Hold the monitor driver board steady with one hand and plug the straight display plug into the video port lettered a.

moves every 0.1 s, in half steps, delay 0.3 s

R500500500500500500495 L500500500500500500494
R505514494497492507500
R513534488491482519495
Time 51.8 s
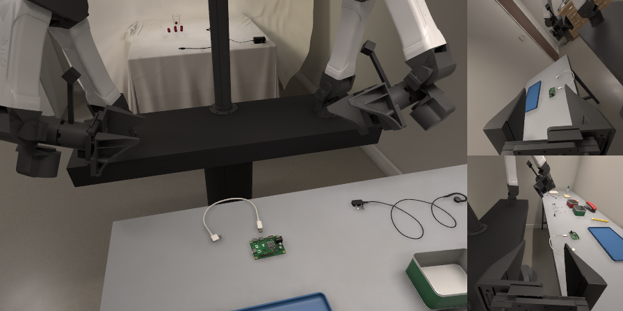C537 R451584386594532511511502401075 L553578398414519453474564573075

R528552480482464530500
R543564474471448538495
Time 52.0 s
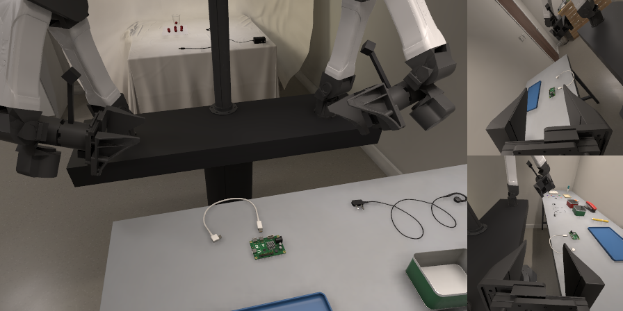C537 R451584387594532511511502401070 L553578398414519453474564573069

R554568469464438543500
R560566467458434545495
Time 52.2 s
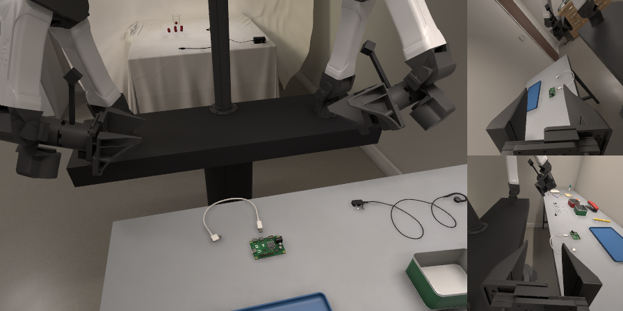C537 R452585386593534515515501401065 L553578398414519453474564573069

R560564467456434544500 L504506492502498499500
R555560467454436546495 L510514483506496498500
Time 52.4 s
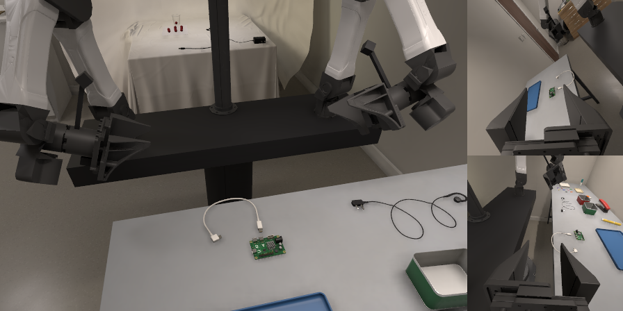C537 R455588385587543524529496404060 L553578398414519453474564573069

R553560467451438545500 L505530466514498492500
R550558466447438546495 L492548451525504490500
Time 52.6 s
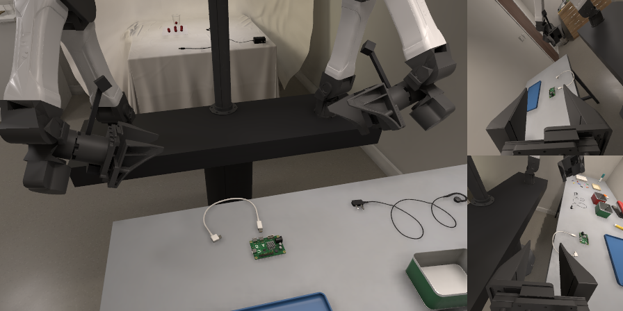C537 R461592383578553534546489412055 L553578398414519453474564573069

R550556464443438544500 L468566435537514483500
R551554461439438542495 L441582419551522478500
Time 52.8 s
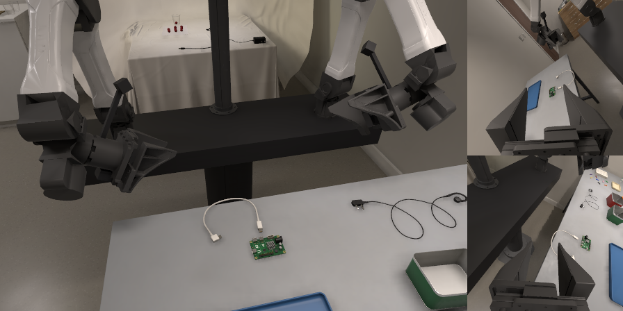C537 R466594381567564539561484422050 L553578397414519453474563573069

R552552455435440540500 L431592404562526473500
R555552453431442538495 L432596392566524465500
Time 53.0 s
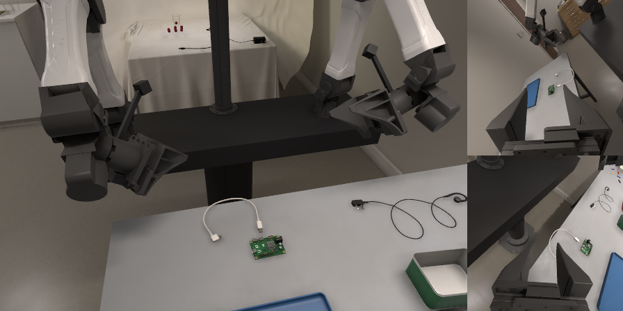C537 R470597380554574540574481436045 L553580394414522454476561575069

R557550449429444534500 L432600386567520456500
R560548447425446532500 L432602386569514448500
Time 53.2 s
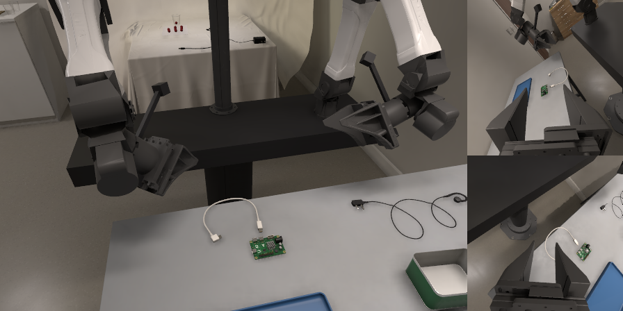C537 R475600378542583536584479451040 L547585390411529465484553584069

R563546444422448529500 L431606387567508442500
R563546444418450527500 L430610390564502434500
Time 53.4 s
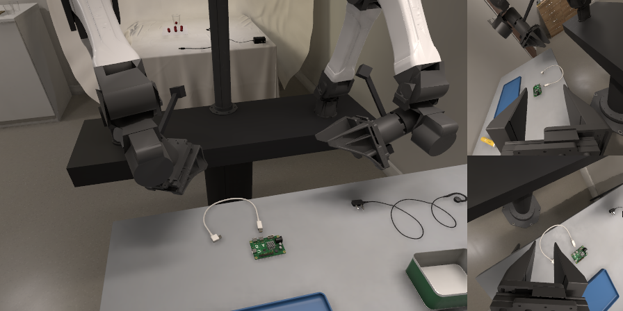C537 R479602377534589531590479463035 L542589385411537474492544589069

R569536442414452520500 L432614389554494429500
R576520438407456511500 L435616386542488428500
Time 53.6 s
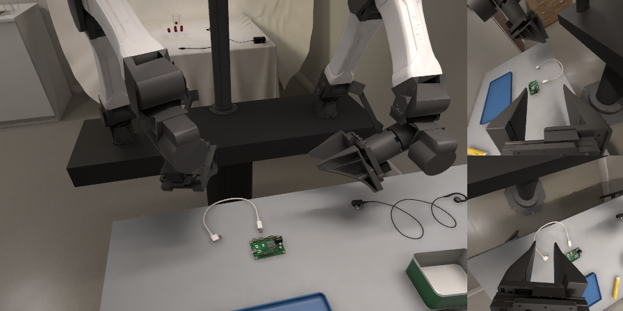C537 R485605374522596517597480483035 L536597373415551487504530595069

R584510432402460501500 L441612397530484432500
R588506434400462495500 L448606411518480440500
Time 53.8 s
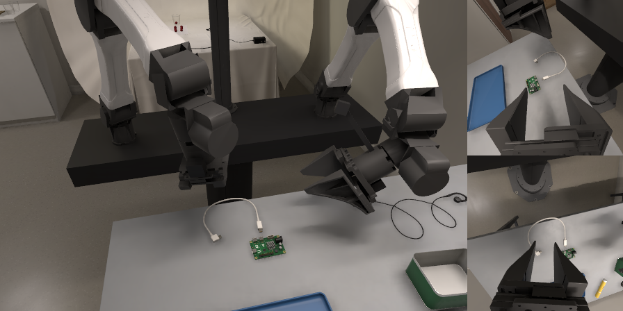C537 R490607373516599502599484499035 L529603364422563496510519598069

R588502437403464489500 L463598445515480449500
R590498440406468482500 L482590481516482461500
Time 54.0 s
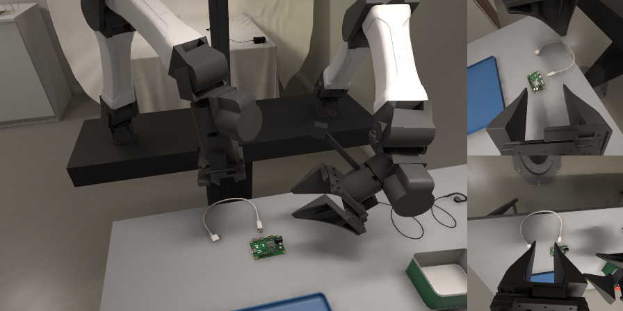C537 R496609370514598485598488514035 L523609355432574500512511599069

R575514446416472482500 L496574505517486473500
R550538454432478488500
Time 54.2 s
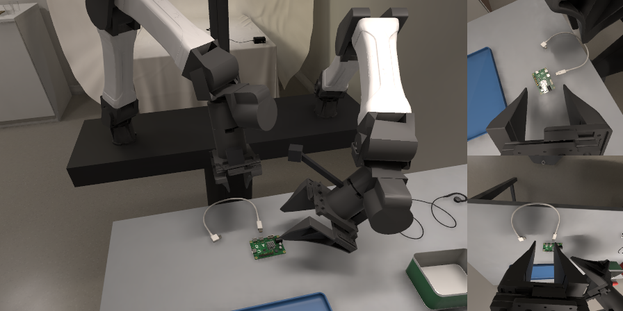C537 R501613369515594468596493526035 L518615348442581499511508599069

R528548460448484493500 L507536507511492487500
R514546465462490495500
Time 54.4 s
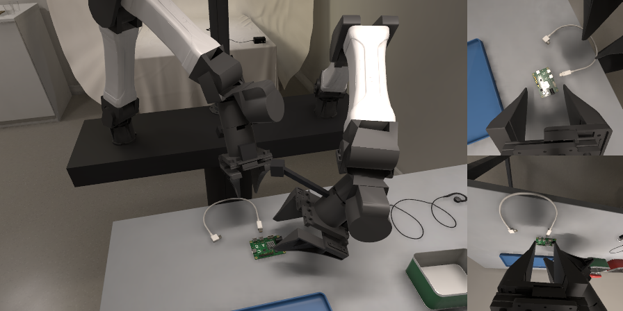C537 R506615367521586453593497535035 L515621347449586500508505600069

R508540470474494499500
hold
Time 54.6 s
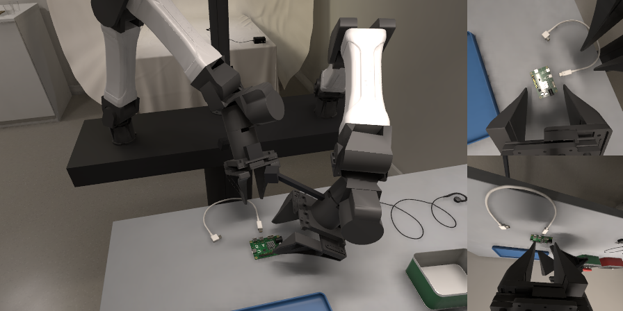C537 R509619366526578443591500541035 L515623347452588501506503600069

hold
hold
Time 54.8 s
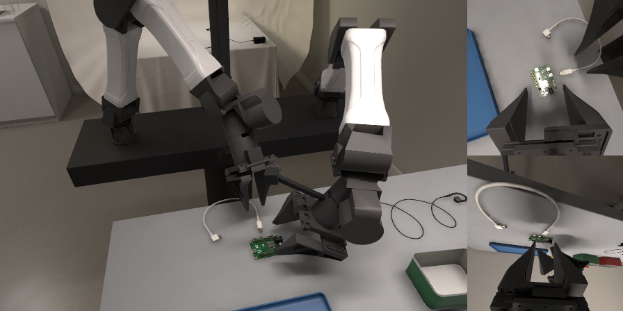C537 R509621364528574439590502543035 L515623347453588501506502600069

L503524508
hold
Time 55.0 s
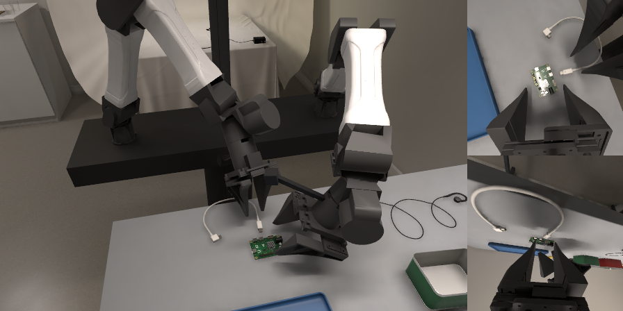C537 R509624363528571436590504544035 L516623347453588500505502600069

hold
hold
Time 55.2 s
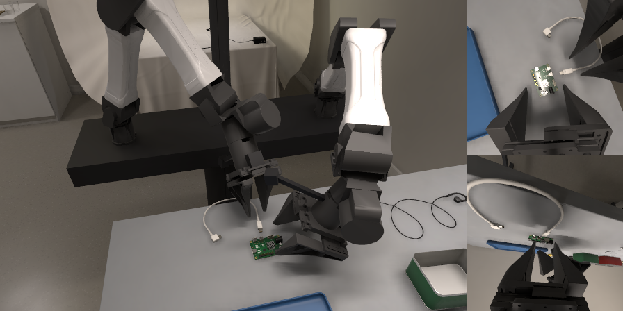C537 R510623362529570435590503544035 L516623347453588500505502600069

R509510489498500497500 L500526507504496502500
R522512479498498494500 L499528506503496508500
R518528480 L499538508504496509500
R509544486502498499500 L498542511507496510500
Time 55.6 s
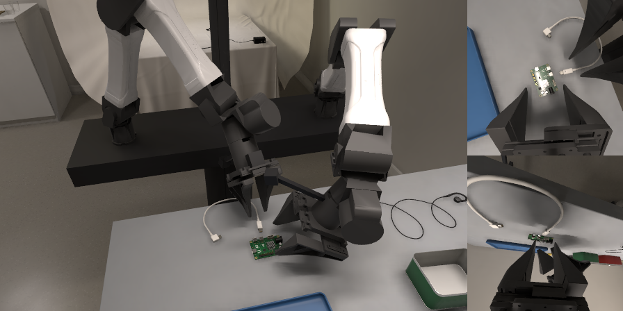C537 R511623362530569434590503544035 L516623347453588500505502600069

R503546490503500500500 L499540508
R499538496 L500540507506496505500
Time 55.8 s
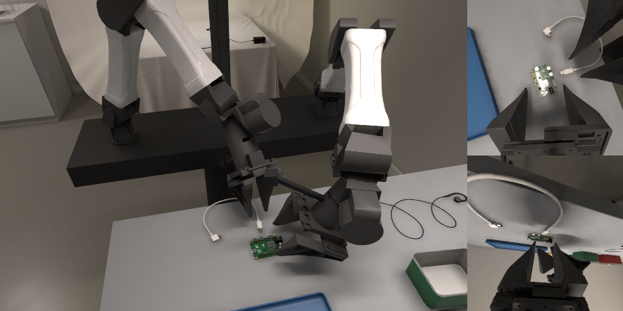C537 R511623361530569434590503544035 L516624347453588500504502600069

R500528497
L503528508
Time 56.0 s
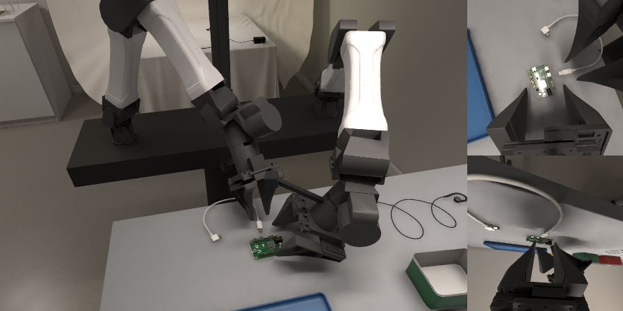C537 R511625360530569434590503544035 L516626347452588500504502600069

R499516498
hold
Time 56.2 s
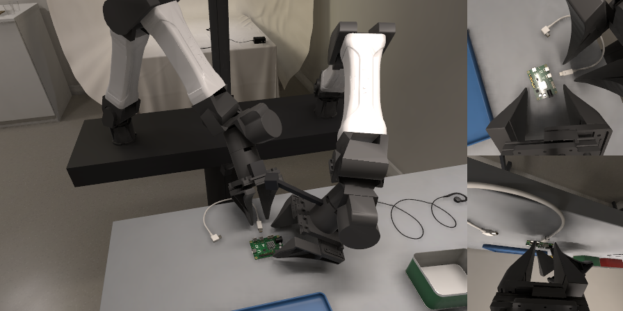C537 R511628360530569434590503544035 L516627348451587500504502600069

L502518506507496503500
hold
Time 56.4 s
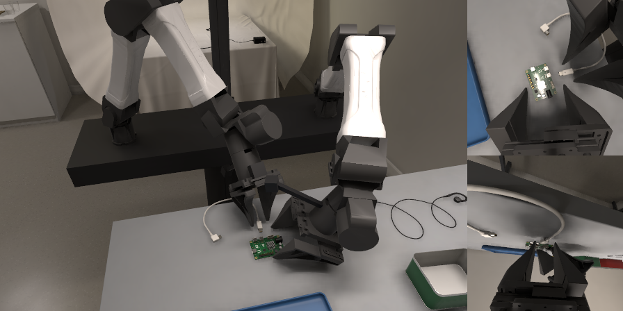C537 R512628360530569434590502544035 L516628348451587501504502600069

hold
R492522499500502503500 L504522505
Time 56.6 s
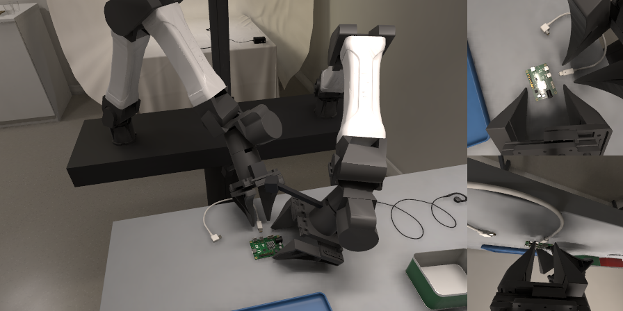C537 R512628360531568434590502544035 L516628348451587500504502600069

R492524499498506501500 L504526502505498504500
R493528500 L504528502
R492532503 L504532502505496504500
R489534505499504506500 L506534505
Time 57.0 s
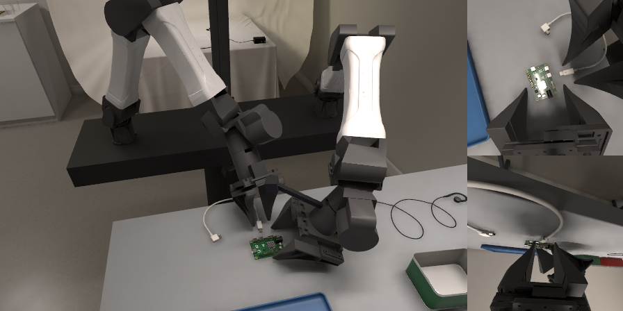C537 R512628359531568434590502544035 L516628348451587500504502600069

R485536506 L509542509506496501500
R481540508501502509500 L511548512508496497500
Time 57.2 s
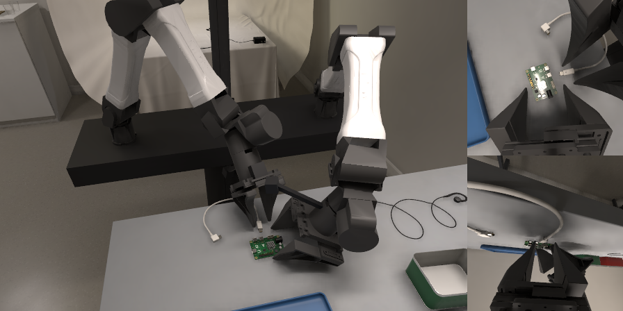C537 R513628359531568434590502544035 L516629348451587500504502600069

R478544511504502509500 L512554513
R477544512 L513554515509498491500
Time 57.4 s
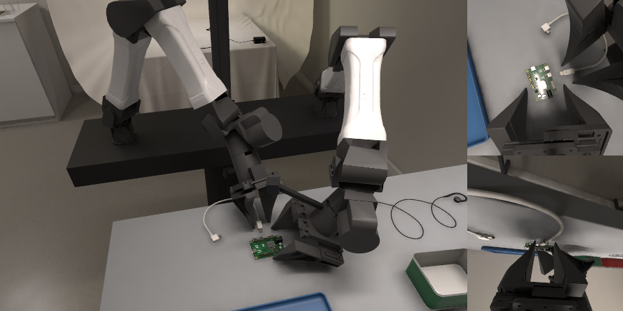C537 R512630360531568433590502543035 L516629348450587501503501600069

hold
hold
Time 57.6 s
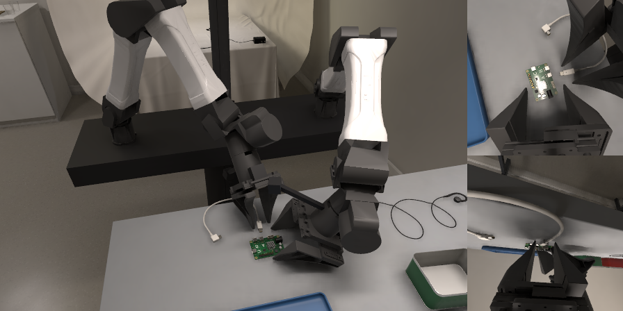C537 R512630360530567432590502543035 L516629348448585500503501600069

hold
hold
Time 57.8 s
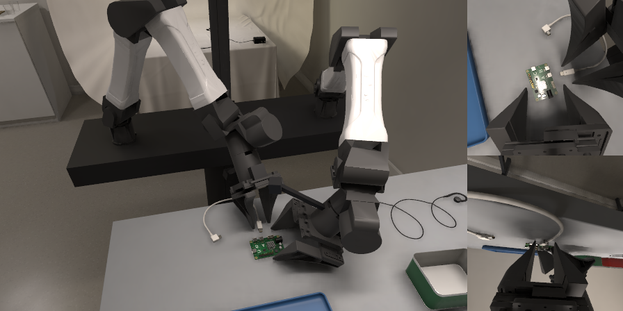C537 R512630359530567432591502542035 L516629348448585500503501600069

R489510505505500504500 L520564518511498487500
R499482498502498499500 L522572521513496483465
R497476500 L524574522
R495482504503496498500
R492498506503496500500
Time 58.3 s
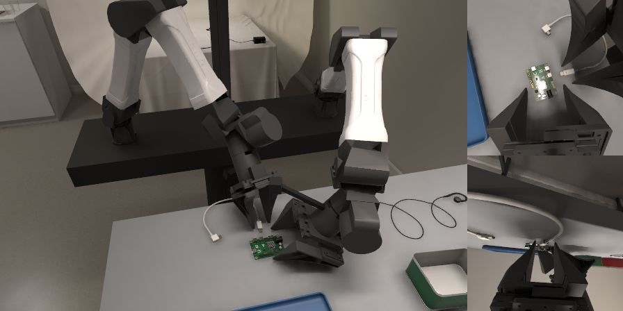C537 R512630359530567432591502542035 L516629348448585500503501600069

R489516505504496502500
R486526508
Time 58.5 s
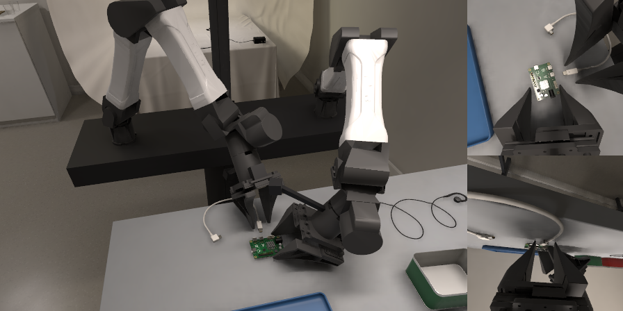C537 R512629359530567432591502542035 L516630346448585498503504600045

R487530507504498505482
R483534510506498505500
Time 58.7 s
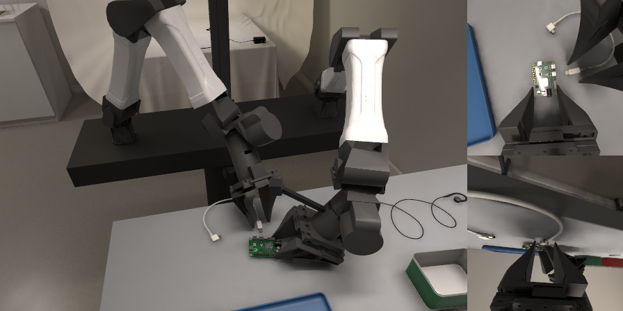C537 R512629359531567432590502543035 L516630346448585497503505600044

R478542514509498509500
R479542515
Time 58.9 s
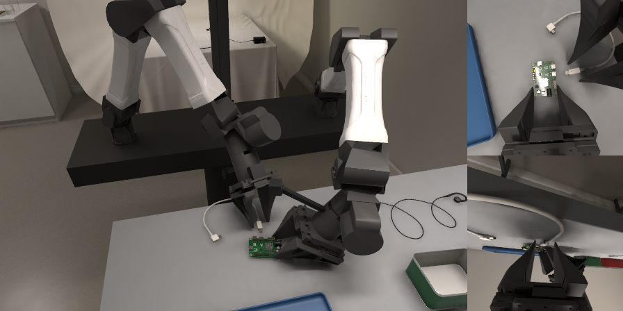C537 R512630360531567433590502543035 L516630346448585497503505600044

hold
R479542515510498510483
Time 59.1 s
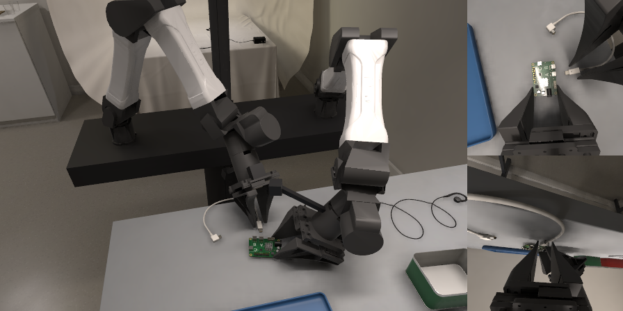C537 R512630360531567433590502543017 L516630346448585497502505600044

hold
R477542516
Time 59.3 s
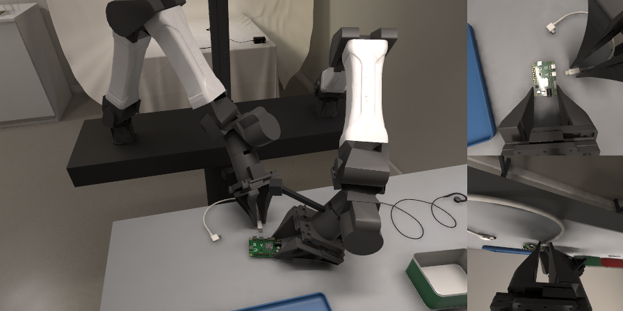C537 R512630360531567433590502543017 L516630346448585497502505600044

hold
hold
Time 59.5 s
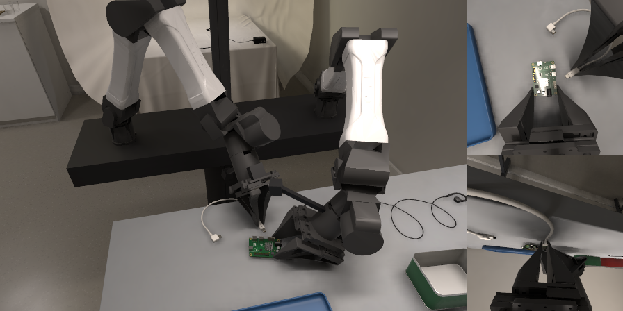C537 R512630360531567432590502543010 L516630346448585497502505600044

hold
hold
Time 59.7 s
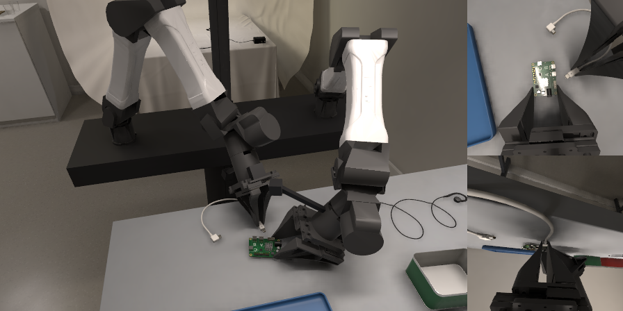C537 R512630360531567432590502543010 L516630346448585497502505600044

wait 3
R474522512507516510500 L514548522516498488510
R470504507507532510500 L506532508513496491505
R468498503505548511500 L503528498509496491500
R469496498504556512500 L505532496
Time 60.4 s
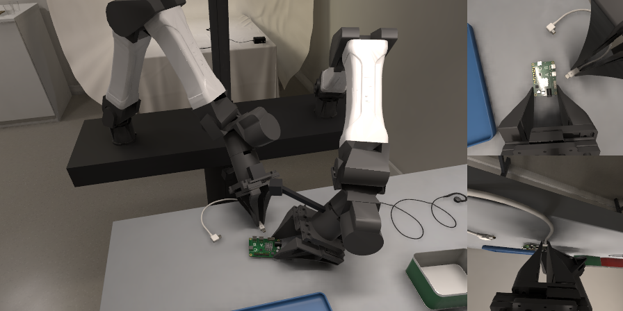C537 R512630360531567432590502543010 L516630346448585497502505600044

R482496496499558508500 L508538501509496489500
R491502494495554506500 L511546509512496486500
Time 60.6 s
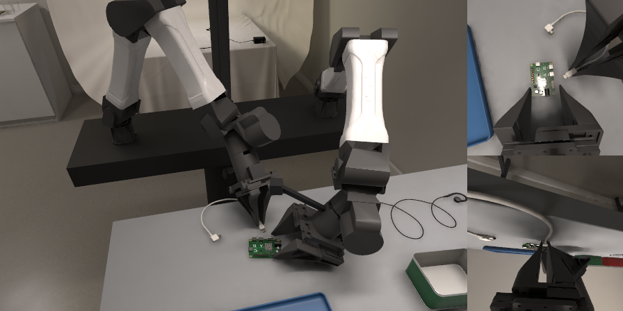C537 R512630360529567432591501541010 L516629347448585499503503600054

R494510495494548505500 L517560520517498483500
R494514495494540505500 L522576534521498478500
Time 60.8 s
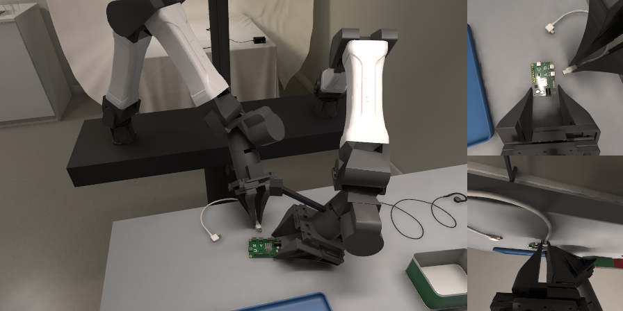C537 R510629360523569431594502533010 L515629346448585499503503600049

R494516495494530505500 L529594551527498473500
R494516495494522505500 L538610566533500467485
